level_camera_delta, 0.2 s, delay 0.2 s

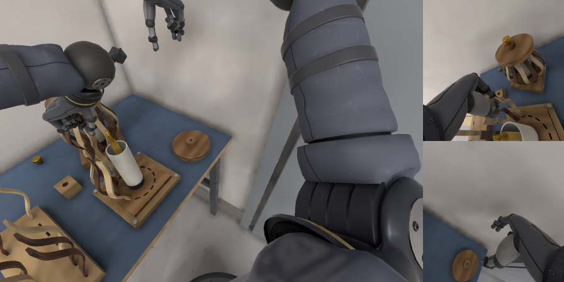R -124 186 553, 0 100 0, 53 0 85, 72, tips 15 3 125, 24 90 126, 7 90 125, -10 40 66, -21 39 59. L -314 325 337, -8 100 2, 97 9 -21, 0, tips 15 -38 124, 16 -52 126, 6 -45 63, -10 -43 56, -22 -42 51. Base. Camera 569, 0 73 68, 100 0 0

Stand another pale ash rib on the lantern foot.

R500500500t500500500i500500500m500500500r500500500l500500499 L503508500500499500501t505480492i504519492m500500500r500500500l500500500 B500500500
